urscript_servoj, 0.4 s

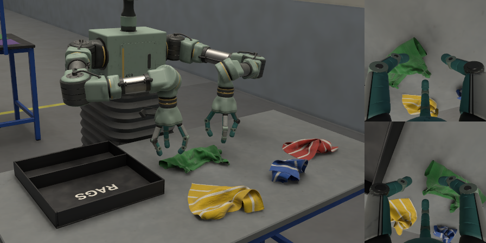R joints 84 30 -82 102 -134 114 118, 504 -115 80, 5 4 -100, -9 100 3, 62, tips 0 -39 147, 34 19 147, -33 20 147. L joints 83 31 -80 102 -134 115 117, 502 121 79, 4 -4 -100, 8 100 -4, 74, tips 0 45 147, 39 -23 147, -39 -23 147. Torso joints 344. Base. Camera 1580 -873 655, -75 56 -34, 59 81 4
servoj([1.4718, 0.5293, -1.4249, 1.7783, -2.3334, 1.9972, 2.0544]) # right
rq_move(144) # right
set_thumb([0.000, -0.039, 0.147]) # right
set_index([0.034, 0.019, 0.147]) # right
set_middle([-0.033, 0.020, 0.147]) # right
servoj([1.4545, 0.5445, -1.4038, 1.7878, -2.3449, 2.0148, 2.0496]) # left
rq_move(122) # left
set_thumb([0.000, 0.045, 0.147]) # left
set_index([0.039, -0.023, 0.147]) # left
set_middle([-0.039, -0.023, 0.147]) # left
set_torso([0.344])
set_base([0.000, 0.000, 0.0000])

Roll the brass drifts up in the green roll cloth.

servoj([1.4859, 0.5572, -1.4306, 1.8138, -2.3207, 2.0539, 2.1047]) # right
rq_move(127) # right
set_thumb([0.000, -0.043, 0.147]) # right
set_index([0.037, 0.022, 0.147]) # right
set_middle([-0.037, 0.021, 0.147]) # right
servoj([1.4662, 0.5741, -1.4110, 1.8423, -2.3393, 2.0735, 2.1114]) # left
rq_move(97) # left
set_thumb([0.000, 0.052, 0.147]) # left
set_index([0.045, -0.026, 0.147]) # left
set_middle([-0.045, -0.026, 0.147]) # left
set_base([0.000, 0.000, -0.0001])
